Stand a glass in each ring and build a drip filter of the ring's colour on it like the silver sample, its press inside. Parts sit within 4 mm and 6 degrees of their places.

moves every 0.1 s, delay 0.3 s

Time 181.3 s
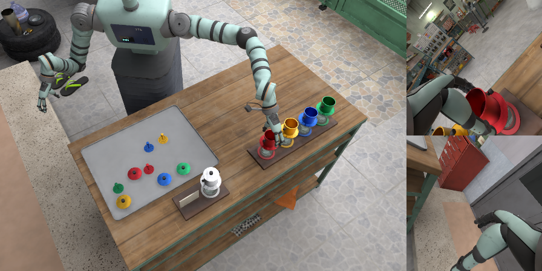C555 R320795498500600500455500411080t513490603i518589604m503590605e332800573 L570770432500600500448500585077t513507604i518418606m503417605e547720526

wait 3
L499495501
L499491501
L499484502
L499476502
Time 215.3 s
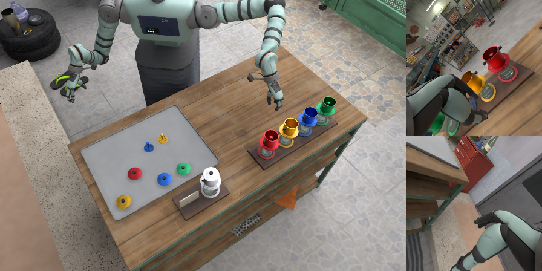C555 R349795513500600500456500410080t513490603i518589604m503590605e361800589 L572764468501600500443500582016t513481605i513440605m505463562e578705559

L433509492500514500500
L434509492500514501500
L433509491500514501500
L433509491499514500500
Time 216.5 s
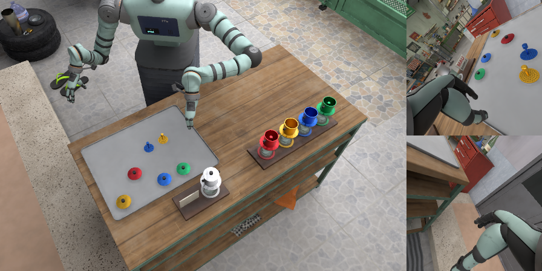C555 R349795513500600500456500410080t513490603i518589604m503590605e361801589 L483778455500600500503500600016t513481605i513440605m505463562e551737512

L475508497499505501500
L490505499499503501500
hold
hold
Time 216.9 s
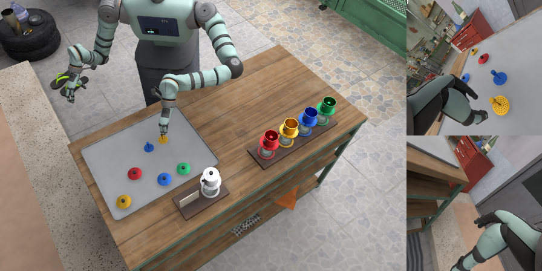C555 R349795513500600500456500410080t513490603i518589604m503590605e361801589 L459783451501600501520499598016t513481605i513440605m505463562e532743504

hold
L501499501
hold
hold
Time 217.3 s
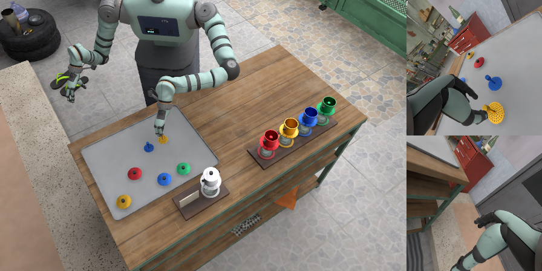C555 R349795514500600500456500410080t513490603i518589604m503590605e361801589 L456785451500600500523500597016t513481605i513440605m505463562e530744503

L502499501
hold
L502498501
hold
hold
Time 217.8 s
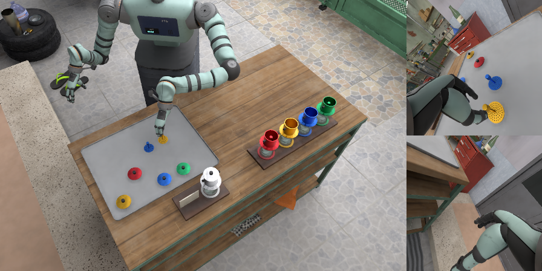C555 R349795514500600500456500410080t513490603i518589604m503590605e361801589 L456785451500600500523500597016t513481605i513440605m505463562e531744504

L500500501t500496500i500503500
L500503500t500493500i500505500
L500508500i500505500
L500511501t500495500i500506500
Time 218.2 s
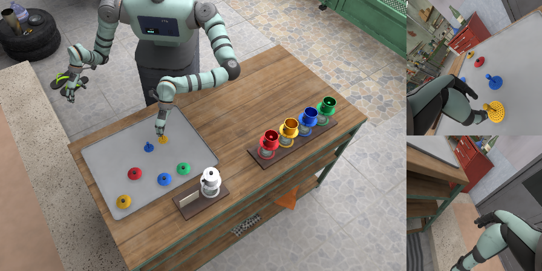C555 R349795513500600500456500410080t513490603i518589604m503590605e361801589 L457785451500600500523500597016t513481605i513441605m505463562e531744504

L500509501t500495500i500506500
L501506501t500495500i501506500
Lt500495500i501506500
Lt500498499i500503499
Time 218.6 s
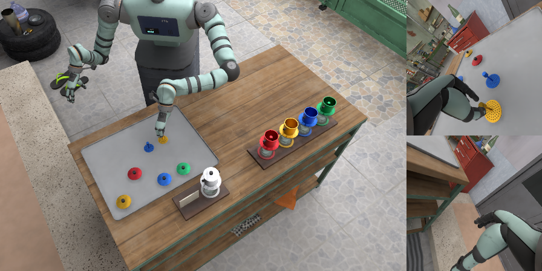C555 R349795513500600500456500410080t513490603i518589604m503590605e361801589 L456790451500600500523500597006t513474605i513447606m505463562e530747504

Lt501494497i501507497m500500499
Lt501489496i501510496m500500497
Lt501488496i502510496
Lm500500497
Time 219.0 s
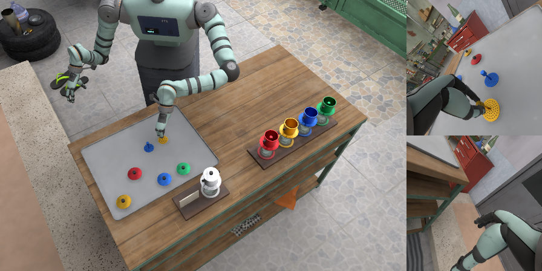C555 R349795514500600500456500410080t513490603i518589604m503590605e361800589 L456791451500600500523500597003t513472605i513450606m505463562e530748504

Lm500500497
hold
Lm500500497
L501495501
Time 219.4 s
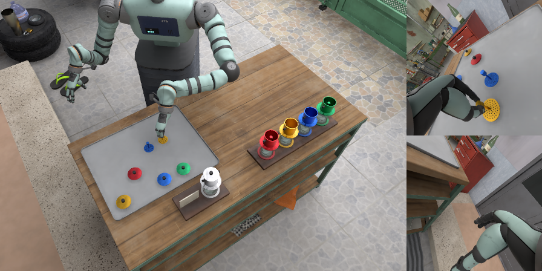C555 R349795513500600500456500410080t513490603i518589604m503590605e361801589 L456791451500600500523500597001t513471604i514451605m505463559e530748504

L503490501500499500500
L511483500500497500500m500500498
L522477500500496500500
L538475500500493500500
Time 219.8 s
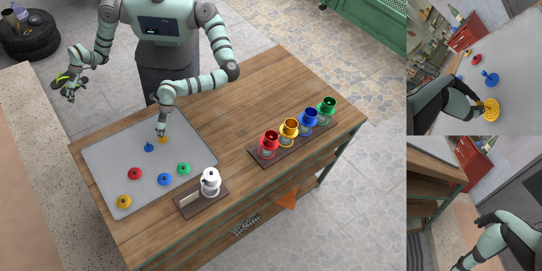C555 R349795513500600500456500410080t513490603i518589604m503590605e361801589 L457790451500600500523500597001t513471604i514451605m505463556e530747504

L552477500500490500500t502489497m500499498
L559479500501488500500e538480516
L561479499501487500500
L562479499500487500500
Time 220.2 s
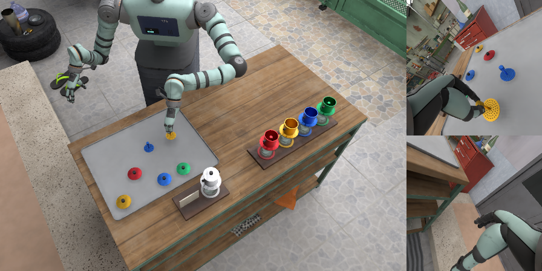C555 R349795513500600500456500410080t513490603i518589604m503590605e361801589 L469781450500600499514501599001t513471604i514451605m505463554e538742506

L562479499500488500500
L562480499501488499500
L562480499501487499500
L562479499500487500500
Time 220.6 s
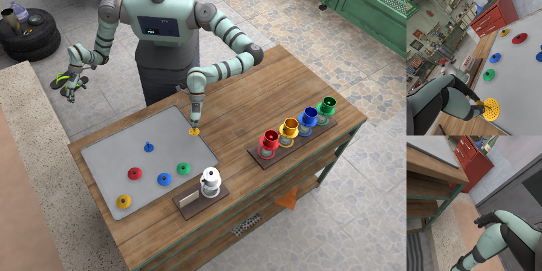C555 R349795513500600500456500410080t513490603i518589604m503590605e361801589 L496772449499600499495501600002t513471604i514450605m505462553e555734515

L562479500500488500500
L561479500500488499500
L561480499500487499500
L561480499500487499500
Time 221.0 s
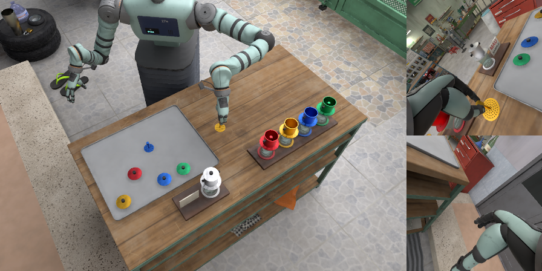C555 R349795513500600500456500410080t513490603i518589604m503590605e361801589 L523764449499600500476500597002t513471604i514450605m505462553e567725527

L561480499500487499500
L561482499500488499500
L561484500500488500500
L562489500500487499500
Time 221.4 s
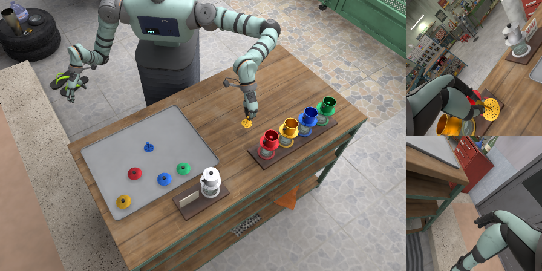C555 R349795513500600500456500410080t513490603i518589604m503590605e361801589 L551756448500600500458500591002t513471605i514450605m505462553e573719536

L561494500500487499500
L553499500499489499500
L541503500499492499500
L524504500500495499500
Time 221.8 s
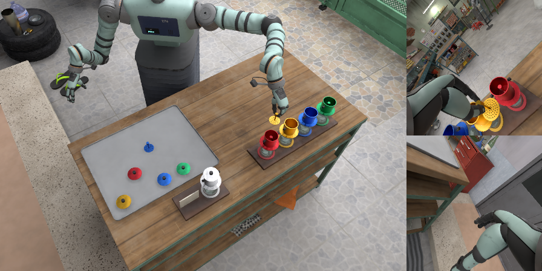C555 R349795514500600500456500410080t513490603i518589604m503590605e361801588 L578750448499600501442499581002t513471605i514450605m505462553e575716540

L509503500500497499500
hold
hold
hold
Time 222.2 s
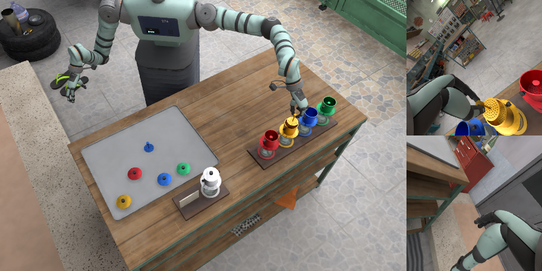C555 R349795513500600500456500410080t513490603i518589604m503590605e361801588 L594752447499600500433499575002t513471605i514450605m505462553e574718539

L499498501
hold
L499499501
L498500502500500499500
L498506503
L498512503
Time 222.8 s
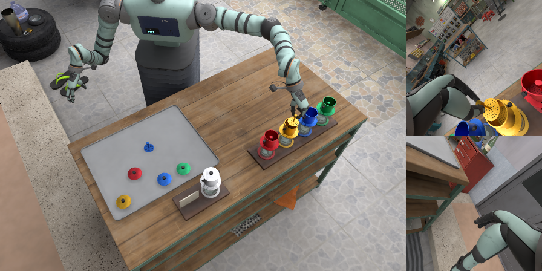C555 R349795513500600500456500410080t513490603i518589604m503590605e361801588 L594752447500600500433500574002t513471605i514450605m505462553e574718539

L499519502
L499524501
L499523501
L500518501e500505499
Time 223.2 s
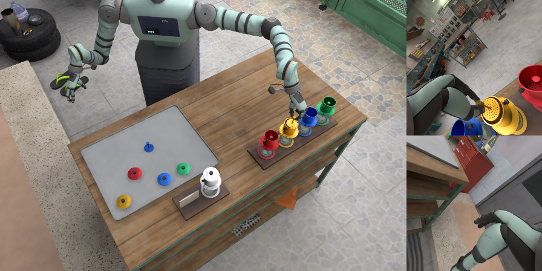C555 R349795514500600500456500410080t513490603i518589604m503590605e361801588 L594757447501600500433500574002t513471605i514450605m505462553e575719540

Re500499500 L499511502e499502498
L499504501
L499500502
L499500502
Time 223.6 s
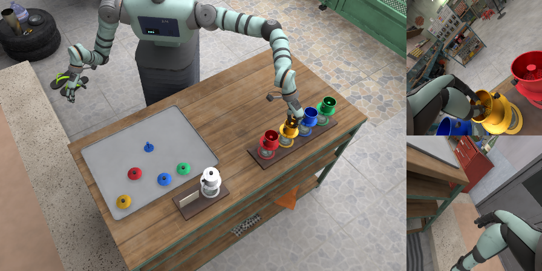C555 R349795513500600500456500410080t513490603i518589604m503590605e361801588 L594767447501600500433500574002t513471605i514450605m505462553e575721540

hold
hold
hold
Lt503489496i501510497
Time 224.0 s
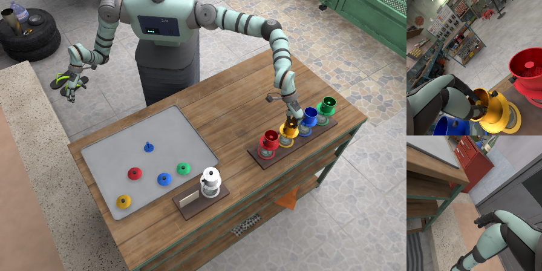C555 R349795514500600500456500410080t513490603i518589604m503590605e361800589 L594768448500600500433500574002t513471605i514450605m505462553e575721540

L499497502
L498497502
hold
Lt500491497
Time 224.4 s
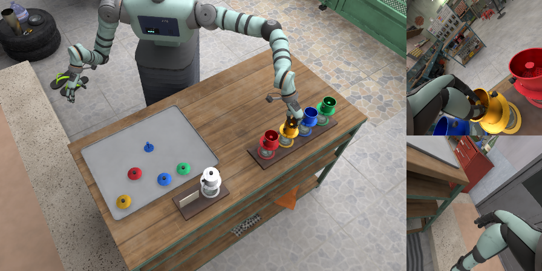C555 R349795513500600500456500410080t513490603i518589604m503590605e361800589 L594768448500600500433500574002t514470604i513450605m505462553e575721540

hold
hold
Lt500495498i501506498
Lt501500500i500499500
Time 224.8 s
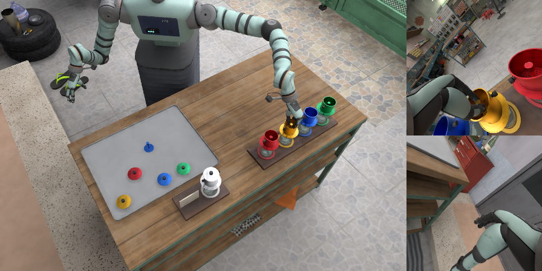C555 R349795513500600500456500410080t513490603i518589604m503590605e361800589 L593768448500600500433500574001t515470604i513450606m505462552e575721540

Lt500501500
Lt500501500i500498500
Lt500502500i500498500
Lt500502500
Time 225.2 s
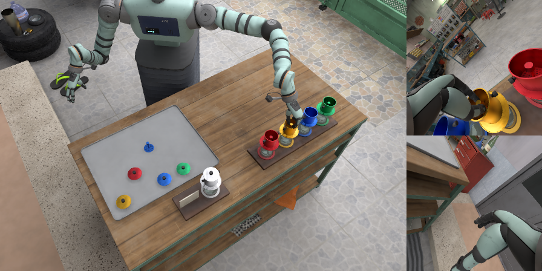C555 R349795513500600500456500410080t513490603i518589604m503590605e361800589 L593768448500600500433500574003t515471604i513448606m505462552e575721540

Lm500500501
Lt499502500m500501504
Lt498502500m500501503
Lm500501506
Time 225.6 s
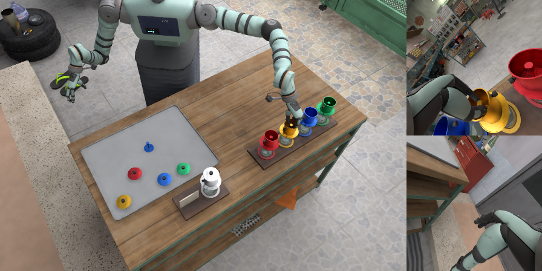C555 R349795513500600500456500410080t513490603i518589604m503590605e361800589 L593768448500600500433500574006t515473604i513446606m505462552e575721540

L499496501m500500504
L499494501t499501500
L499489501m500500502
L499483501m500500502
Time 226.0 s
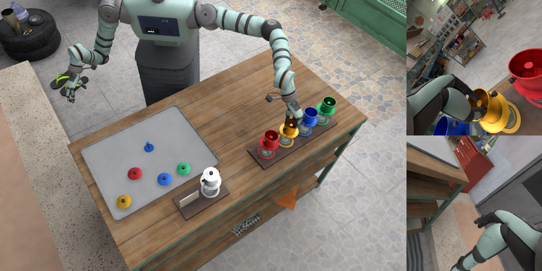C555 R349795513500600500456500410080t513490603i518589604m503590605e361800589 L593768448500600500433500574007t514474604i513446606m505464558e575721540

L499482501
L499487502m500500502
L499492501
L499496501
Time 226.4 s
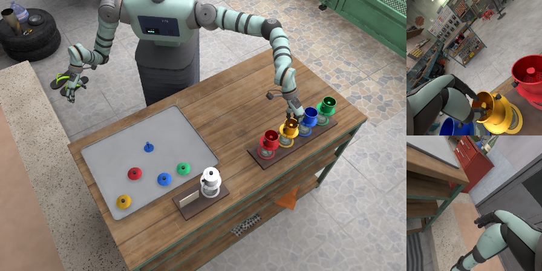C555 R349795513500600500456500410080t513490603i518589604m503590605e361800589 L593763448500600500433500574008t513475604i513446606m505464560e575720540

hold
hold
hold
L497496501500501500500t500505500i500495499
L492493501500502500500t500506500
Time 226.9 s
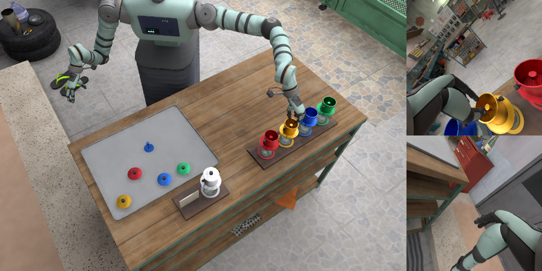C555 R349795513500600500456500410080t513490603i518589604m503590605e361800589 L593761448500600500433500574008t513475604i513446606m505464562e575719540

L478492500500504500500i500495500
L463493499500507500500
L448496498500510501500
L437500498500512501500
L433504498500513500500
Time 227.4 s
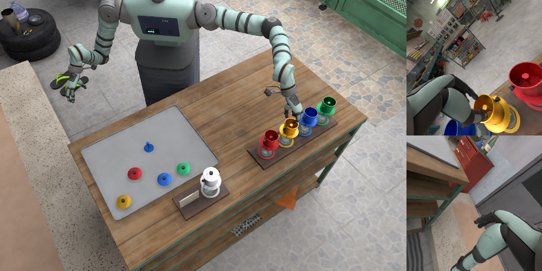C555 R349795513500600500456500410080t513490603i518589604m503590605e361800589 L589759447500600500435500576015t513480604i513441605m505464562e575719540

L433506497500513500500
L433509497500514501500
L433510498500514501500e487511478
L433510498500513501500e484511476
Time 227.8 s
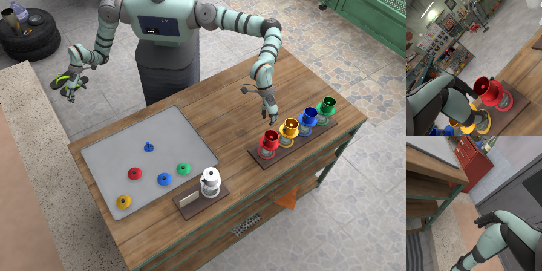C555 R349795513500600500456500410080t513490603i518589604m503590605e361800589 L563760446501600500449500586017t513481604i513440606m505464562e574720538

L434511498500513501500
L434511497500513501500
L434511497500513500500
L434511498500513500500
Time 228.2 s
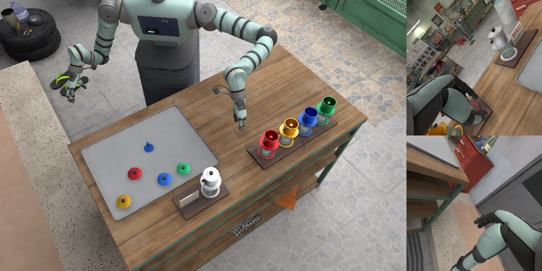C555 R349795513500600500456500410080t513490603i518589604m503590605e361801589 L534765444501600500468500595017t513481604i513440606m505464562e569724529

L434511498500513501500
L435511498500513501500
L435510498499513501500
L435511498499513501500
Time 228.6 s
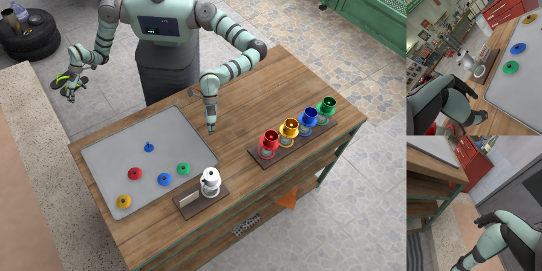C555 R349795513500600500456500410080t513490603i518589604m503590605e361800589 L504770443501600500487500599017t513481604i513440606m505464562e557731516

L434511498499514500500
L435511497499513500500
L438511497499513501500
L446512498500511501500
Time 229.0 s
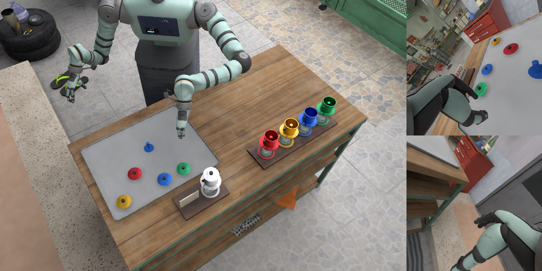C555 R349795513500600500456500410080t513490603i518589604m503590605e361800589 L475776441500600500507500600017t513481604i513440606m505464562e539738506

L458512499500508501500
L475509500499505501500
L490505500
L499502500499501501500
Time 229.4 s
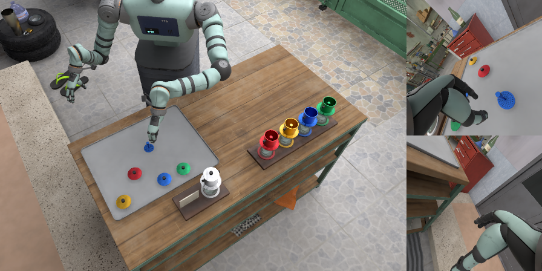C555 R349795513500600500456500410080t513490603i518589604m503590605e361800589 L448782440501600501526499597017t513481604i513440606m505464562e518742500

hold
hold
hold
hold
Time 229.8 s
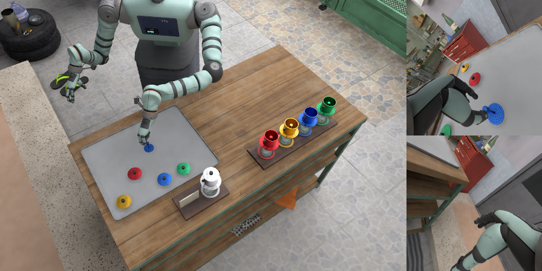C555 R349795514500600500456500410080t513490603i518589604m503590605e361800589 L440785439500600500531500595017t513481604i513440606m505464562e512744500

hold
hold
L502499500
hold
L502498501
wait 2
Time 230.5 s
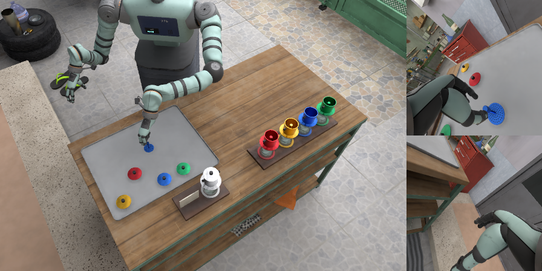C555 R349795514500600500456500410080t513490603i518589604m503590605e361800589 L441785439500600500531500595017t513481604i513440606m505464562e512744500

L501501502t500495500i500505500
L501503502
L501507501t500495500i500506500
L501511501t500496500i500506500e498503501
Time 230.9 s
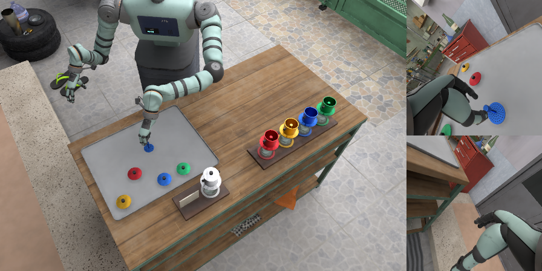C555 R349795514500600500456500410080t513490603i518589604m503590605e361800589 L441785439500600500531500595017t513481604i513440606m505464562e513744500

L502510502t499497500i500506500
L502506501t499497500i500506500
Lt500496500i501506500
Lt500496500i501505500
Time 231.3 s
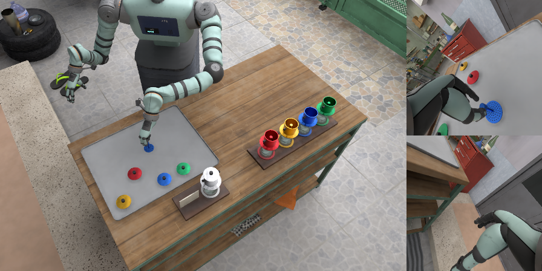C555 R349795513500600500456500410080t513490603i518589604m503590605e361800589 L441789439500600500531500595008t513475604i513447606m505464562e513746501

Lt501497499i501505498
Lt501493497i501509496m500500498
Lt501489496i502511495m500500497
hold
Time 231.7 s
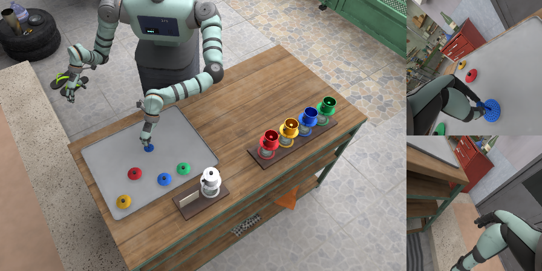C555 R349795514500600500456500410080t513490603i518589604m503590605e361800589 L442791439500600500531500595003t512473605i513451607m505464562e513746501

Lm500500497
hold
Lm500500497
L501495501
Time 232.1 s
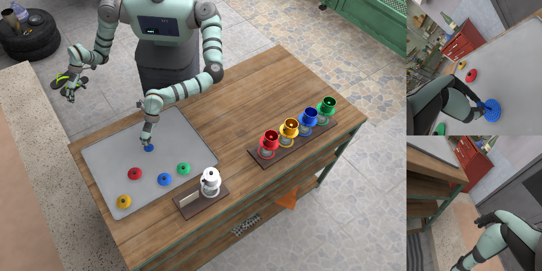C555 R349795513500600500456500410080t513490603i518589604m503590605e361800589 L442791439500600500531500595002t513473604i514453605m506463560e513746501

L503490502
L513483503500498500500t502489497m500500498
L525477505500495500500
L542477506500491500500
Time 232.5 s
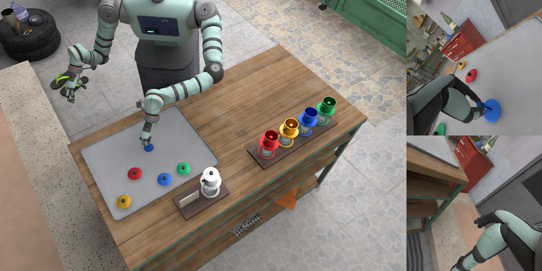C555 R349795513500600500456500410080t513490603i518589604m503590605e361800589 L442790439500600500531500595002t512473604i514453605m506463556e513746501

L556479508500489500500m500499498
L564481509501488500500
L566482509501487499500
L567483509501487499500
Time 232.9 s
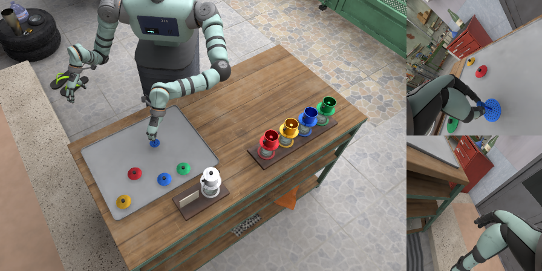C555 R349795513500600500456500410080t513490603i518589604m503590605e361800589 L452782441500600499523501597002t513473604i514453605m506463555e523743501

L567483509501486500500
L566482510501486500500e541480525
L566482510501487499500
L567483509501487499500
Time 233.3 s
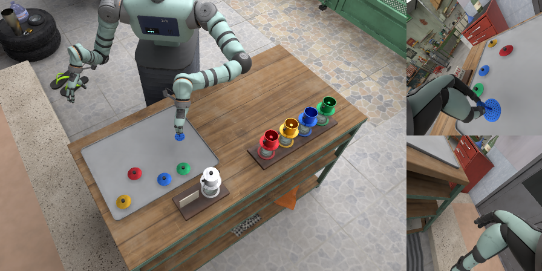C555 R349795513500600500456500410080t513490603i518589604m503590605e361800589 L481775444500600499505501600003t513472604i514453605m506462553e545737509

L567482509501486500500
L566482509500486500500
L566482509500487499500
L566482510501487499500
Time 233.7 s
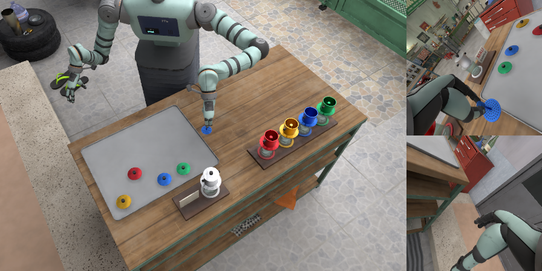C555 R349795513500600500456500410080t513490603i518589604m503590605e361801589 L510768448500600500485500599003t513472604i514453605m506462553e563729521

L565482510501487500500
L565482509500487500500
L565482509500487499500
L565483509500486499500
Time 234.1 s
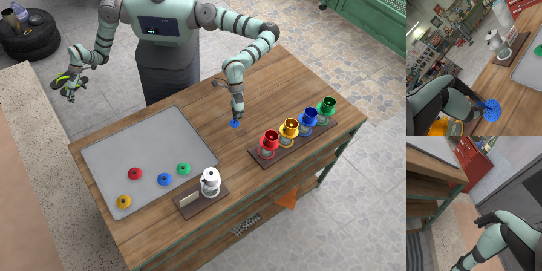C555 R349795514500600500456500410080t513490603i518589604m503590605e361801589 L539761452500600500465500594003t513472604i514453605m506462553e573720536

L565484509500486499500
L565487510500487499500
L566491510500487499500
L566494510500487499500
